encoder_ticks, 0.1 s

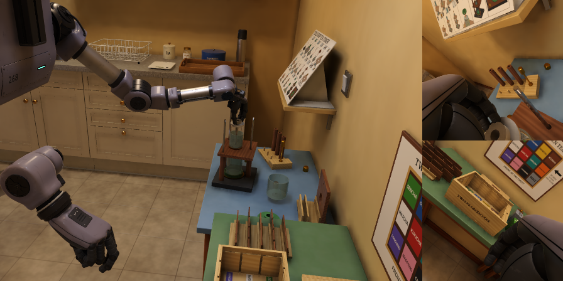R joints -20 3 139 0 -80 0, 346 -285 251, 2 -5 -100, 100 2 2, 24, tips 15 27 125, 22 66 125, 5 66 125, -11 40 66, -27 38 60. L joints 36 22 63 -12 -76 51, 605 556 280, 0 3 -100, -50 -87 -2, 27, tips 15 -25 124, 22 -68 125, 5 -67 125, -12 -43 55, -28 -40 51. Torso joints 631. Base. Camera 620 -838 792, -8 91 -40, 99 11 5
1818,2087,3627,2052,1135,2052,24,15,27,125,22,66,125,5,66,125,-11,40,66,-27,38,60,2460,2298,2763,1912,1180,2625,27,15,-25,124,22,-68,125,5,-67,125,-12,-43,55,-28,-40,51,631,0,0,2048

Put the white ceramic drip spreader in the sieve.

1818,2088,3627,2052,1135,2052,23,15,28,124,22,66,125,5,67,125,-12,40,66,-27,38,59,2456,2296,2752,1909,1193,2630,12,16,-40,120,21,-61,123,5,-60,123,-12,-42,56,-27,-40,51,631,0,0,2048
